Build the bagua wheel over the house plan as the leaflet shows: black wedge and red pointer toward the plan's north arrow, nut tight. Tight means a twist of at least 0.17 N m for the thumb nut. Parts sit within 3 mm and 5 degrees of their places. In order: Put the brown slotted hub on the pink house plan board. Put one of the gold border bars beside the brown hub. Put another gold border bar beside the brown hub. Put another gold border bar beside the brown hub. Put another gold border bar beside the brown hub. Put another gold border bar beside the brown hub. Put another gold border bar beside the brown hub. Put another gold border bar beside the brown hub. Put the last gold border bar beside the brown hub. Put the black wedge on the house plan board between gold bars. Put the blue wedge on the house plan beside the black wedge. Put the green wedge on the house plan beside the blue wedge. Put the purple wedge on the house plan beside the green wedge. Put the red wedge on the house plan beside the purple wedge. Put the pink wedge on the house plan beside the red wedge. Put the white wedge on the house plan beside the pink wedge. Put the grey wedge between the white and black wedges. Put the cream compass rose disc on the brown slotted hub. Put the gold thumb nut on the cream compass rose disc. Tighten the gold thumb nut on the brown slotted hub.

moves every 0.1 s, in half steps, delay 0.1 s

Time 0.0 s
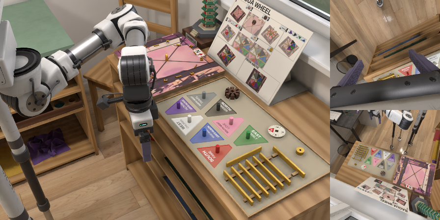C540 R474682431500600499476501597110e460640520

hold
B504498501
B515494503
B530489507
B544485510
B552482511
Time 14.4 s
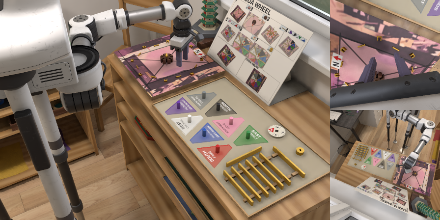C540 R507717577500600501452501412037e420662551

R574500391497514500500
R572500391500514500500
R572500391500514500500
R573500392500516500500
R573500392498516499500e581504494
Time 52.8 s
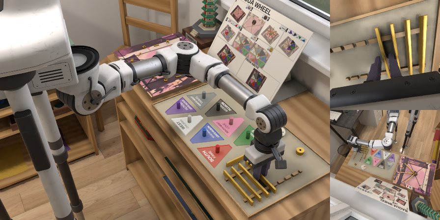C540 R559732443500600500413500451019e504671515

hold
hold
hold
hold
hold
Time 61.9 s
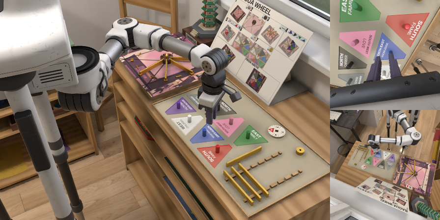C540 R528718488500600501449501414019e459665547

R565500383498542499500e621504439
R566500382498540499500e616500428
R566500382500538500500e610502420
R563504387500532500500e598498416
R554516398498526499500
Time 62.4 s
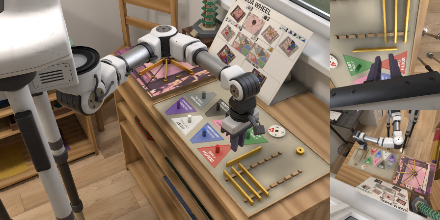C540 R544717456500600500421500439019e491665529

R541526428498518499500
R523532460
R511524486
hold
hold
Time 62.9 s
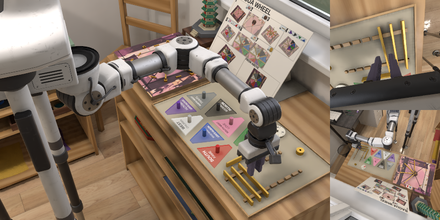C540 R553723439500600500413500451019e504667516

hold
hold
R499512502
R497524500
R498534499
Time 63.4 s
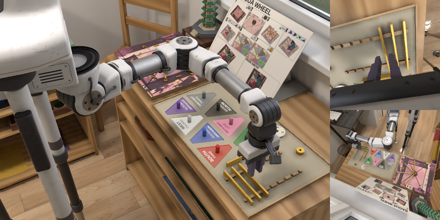C540 R553724439500600500413500451019e504667516

R500534500
R500528500
R500520500
hold
R500504500
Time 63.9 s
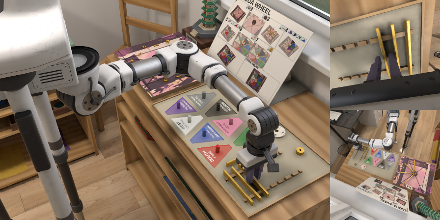C540 R553732439500600500413500450019e504671516

hold
R500500500500500500481
hold
hold
hold
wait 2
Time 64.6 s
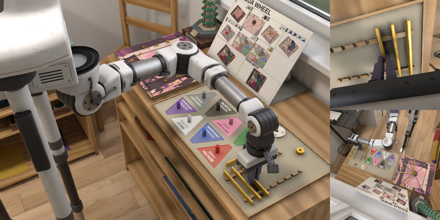C540 R553732439500600500413500450006e504671516

hold
hold
R500474500
R498448503
R488430521
R477426543500496500500
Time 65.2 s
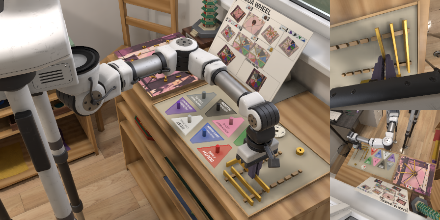C540 R553725440500600500413500451005e504668516

R462444575500490500500e446482560
R447468598500486500500
R440488610499484502500
R439496615500482503500
R439500615502480501500
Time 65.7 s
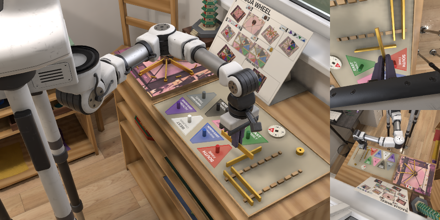C540 R541715463501600499419500442005e487664533

R439500615502480501500
R438500616500478500500e381506549
R436500615500478500500e374512542
R437500613500476500500
R439500615500476503500
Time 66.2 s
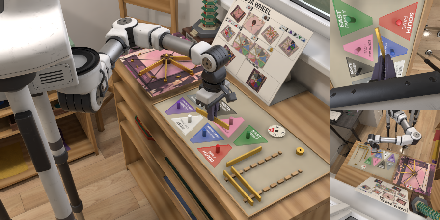C540 R525715494501600500432501427005e456665548

R439502615500476503500
R439500615502476501500
R437500613500474500500e395506495
R437500613500474500500e399508490
R439500615500476500500e413504485
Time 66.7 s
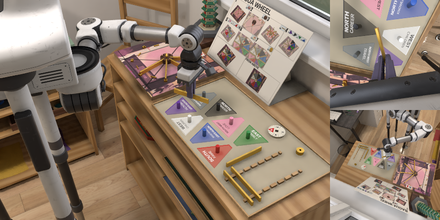C540 R509715524500600499450500413005e425666551

R440500613502476501500e424500484
R440500613502476501500
R437502613500476500500
R437500613500476500500
R437500613502478501500
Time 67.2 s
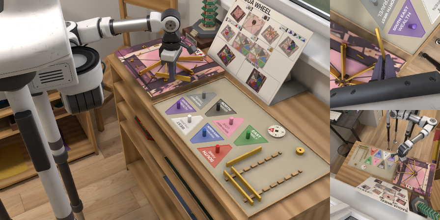C540 R493715555501600499471500404005e404666547

R439500615502478501500
R439500615500480500500
R440500613500482500500e485500493
R439502612502482501500e498504499
R442508607502484501500e506504502
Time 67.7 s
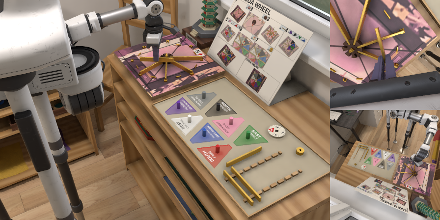C540 R478715585501600499489499401005e397665544

R450514598502488501500e510502503
R465524569502492501500e509506505
R481530538
R493522515
hold
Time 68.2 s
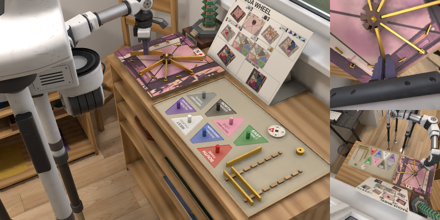C540 R468720604500600500497500400005e399667545

hold
hold
R503506500
R502510501
R502514501
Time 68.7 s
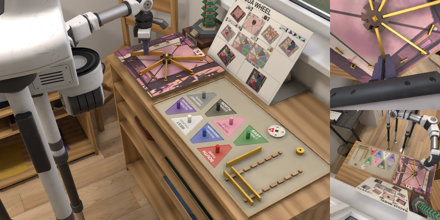C540 R468721604500600500497500400005e399667545

R503514500
R503516500
R503514500
R503514500
R503512500
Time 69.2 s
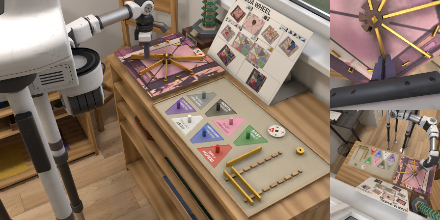C540 R468725605500600500497500400005e400669545

R502512501
R500510500
R500508500
R500506500
hold
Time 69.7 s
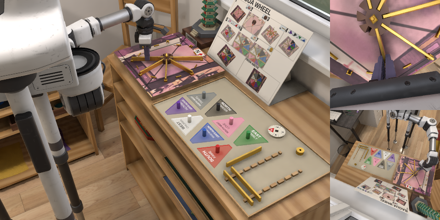C540 R468728605500600500497500400005e400670545

hold
hold
R500500500500500500514
hold
hold
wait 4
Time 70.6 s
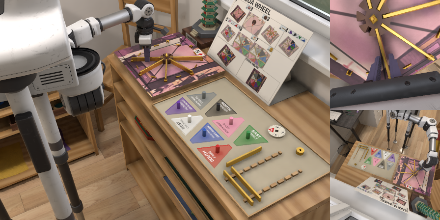C540 R468728605500600500497500400019e400670545

hold
R501476498
R505454491
R518448463500504500500
R533458432500508500500
R547474403500512500500
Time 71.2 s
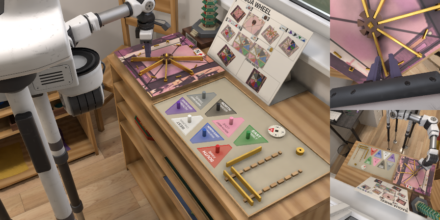C540 R471720599500600500495500400019e399667545

R555488386500514500500
R560496377500518500500e498510499
R560500377498520499500
R563500377498522499500
R563500377498524499500
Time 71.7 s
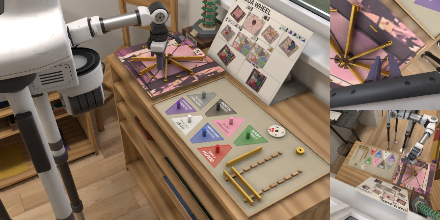C540 R485717569500600501480501402019e397667544

R561500375500524500500
R560500377500524500500
R560500377498526499500e567506519
R560500377497526500500e575506520
R561500378497526500500e589504519
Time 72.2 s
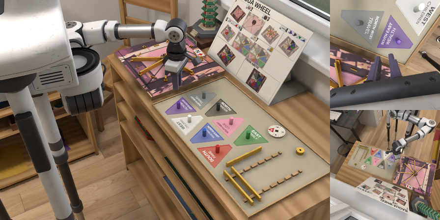C540 R502717532500600501456501410019e413667549

R561500378498526499500e597500515
R560500377498526499500e607502509
R558502376500526500500e616502504
R560500377500526500500e625496496
R561500378500526500500e631500485
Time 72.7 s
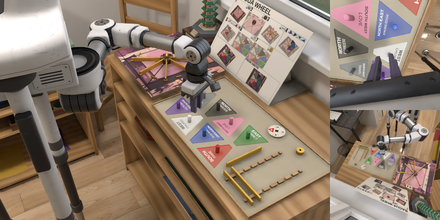C540 R516718502500600501438500422019e436667551

R560500377498524499500
R560500377498524499500
R560500377500524500500
R561500378500522500500
R560500377498520499500
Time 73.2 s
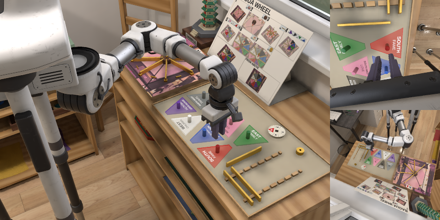C540 R531717470500600501422500437019e472666542

R559502378498518499500
R557506384498516499500e600506413
R552514394498514499500
R538526425498510499500
R522534459
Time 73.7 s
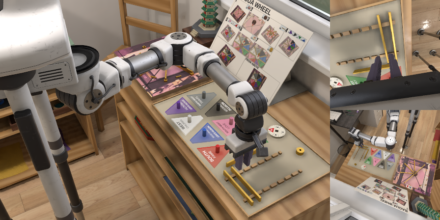C540 R545719439500600500413500450019e500666521

R509524485
hold
hold
hold
R500512500
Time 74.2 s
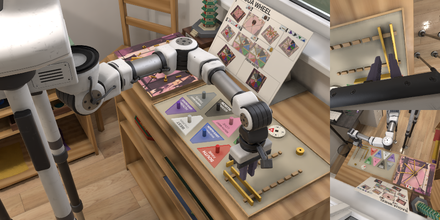C540 R547723436500600500413500451019e504668516

R499526502
R499534502
R499534502
R500528500501500498500
R500520500
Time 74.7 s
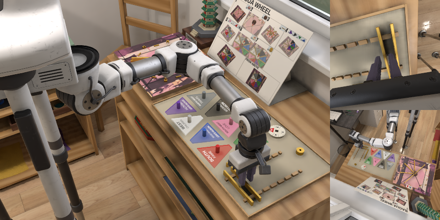C540 R547730436500600500413500451019e503671516

R500510500
hold
R500500500
R500500500500500500481
hold
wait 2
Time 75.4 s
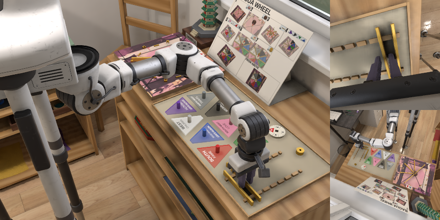C540 R547732436501600500413501451014e503672516

hold
hold
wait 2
R500472500
R499444504
R490426525
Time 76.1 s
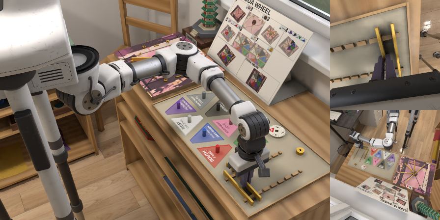C540 R547731436501600500413501451005e503671516

R478426551
R465446587499498502500e437480568
R454472611499496502500e414496582
R449490625502494501500e395502586
R446498628502496501500
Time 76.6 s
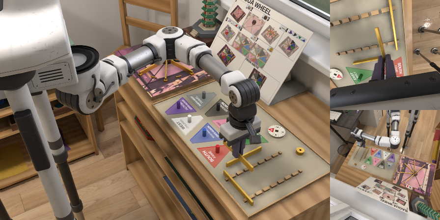C540 R540715453501600499414501449005e491664530

R448498626500496500500
R448502626500496503500
R448500626500494503500
R448500626502494501500e372506538
R446500628500494500500e375512524
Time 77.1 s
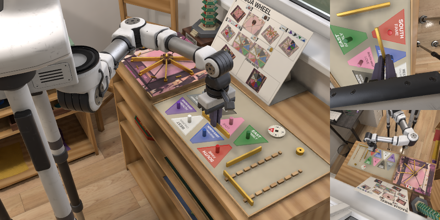C540 R527715487500600500416500446005e459664547

R448500626500494500500
R448500626502494501500
R448500626502494501500
R448500626500494500500
R449500625500494500500e419504490
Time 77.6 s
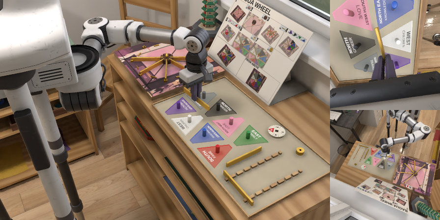C540 R513715521500600500419500441005e428665551

R449500625502494501500e433504489
R448500626502494501500
R448500626500494500500
R446502625500494500500
R448500626502494501500
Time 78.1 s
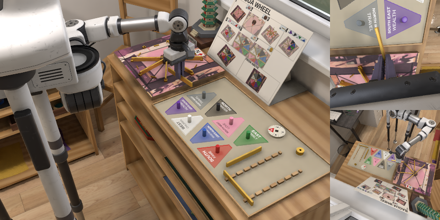C540 R500715554501600499422500437005e410666548

R448500626502494501500
R449500625e494502498
R449502625500496500500e500498500
R449502625500494500500e512492504
R449502625e525492507
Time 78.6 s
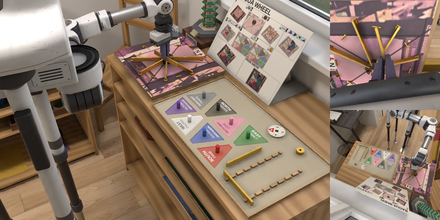C540 R487715588501600499425500434005e406664547

R451504622503496500500e534494511
R457514608
R470526578502498501500
R484528546
R495522519
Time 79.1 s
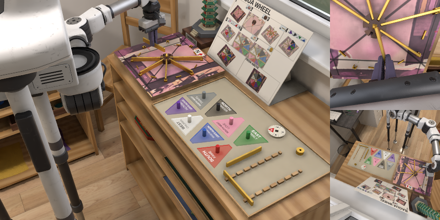C540 R475718617501600499428500431005e414664550

hold
hold
R503500500
hold
R503506500
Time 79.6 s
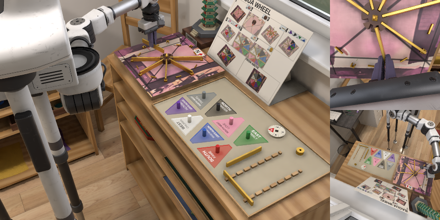C540 R474721620500600500428500431005e416665550

R503510500
R503512500
R501514498
R501516498
R501516498
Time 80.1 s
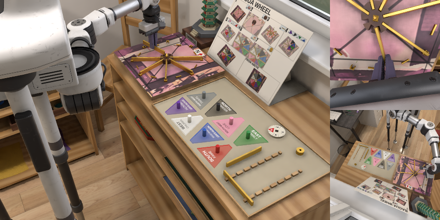C540 R475723620500600500428500431005e416666550

R501514498
R501512498
R500512500
R502510501
R502508501
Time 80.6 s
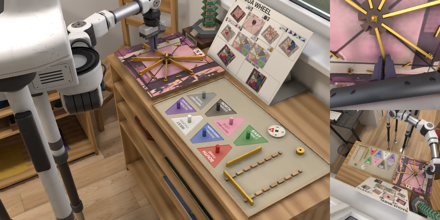C540 R475727619500600500428500431005e416668550

R502506501
hold
hold
R502502501501500498515
R502502501501500498514
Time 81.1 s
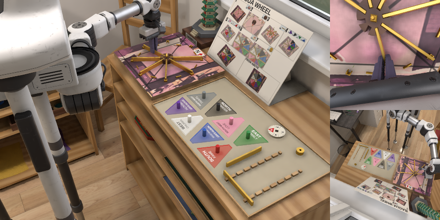C540 R475728619500600500428500431005e417668550

hold
hold
hold
hold
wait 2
R500476497
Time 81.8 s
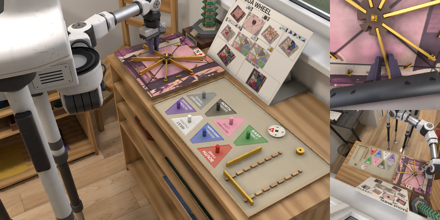C540 R475728620501600500428501431019e416669550

R502452491
R514446463
R527458430500502500500
R536474401
R542488383500504500500
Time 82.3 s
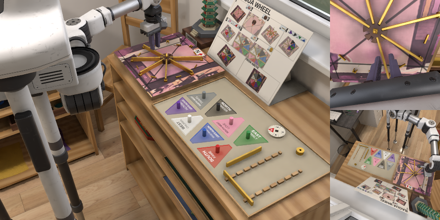C540 R478719612501600501427501432019e411664549

R548498373
R549500371497504500500e482512494
R548502370497506500500
R548500370
R548500373498504499500
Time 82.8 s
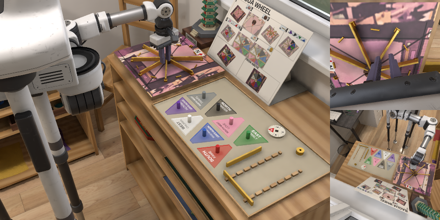C540 R489717579500600501424501434019e404665547

R548500373498506499500
R549502371500506500500
R549500371499506502500e546508513
R549500371497506500500
R548500373498506499500
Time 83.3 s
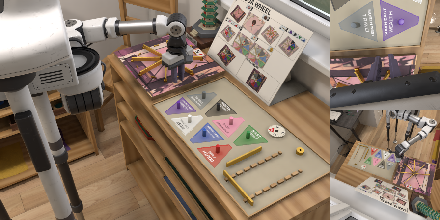C540 R501717545500600501422501438019e410666549

R548502373500506500500
R548500373500506500500
R548500373498506499500
R548500373498506499500e606504501
R548500373498506499500e619510491
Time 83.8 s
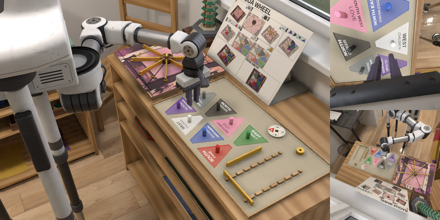C540 R513718511500600501418501442019e432665551

R548500373500506500500
R547500374500506500500
R545500373
R547500374498504499500
R548500373498506499500
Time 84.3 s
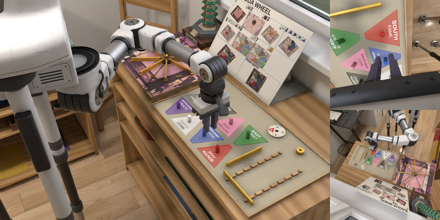C540 R525718477500600501416501446019e465665545

R548500373498506499500e622504425
R547502374
R545508380500504500500
R540516392
R529526424498502499500
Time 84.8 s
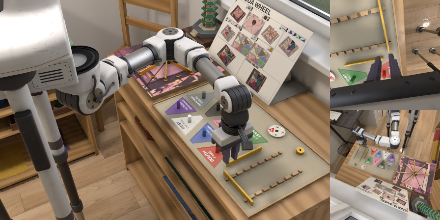C540 R537718444500600501413500450019e496665525

R516534457
R507524485
hold
R502500501
hold
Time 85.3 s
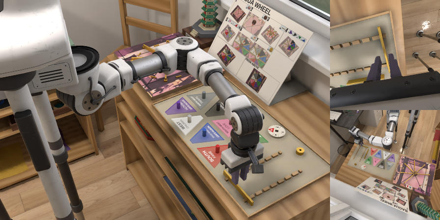C540 R541724432500600500413500451019e504667516

R500502500
R500512500
R499524502
R499532502
R500534500
R500528500
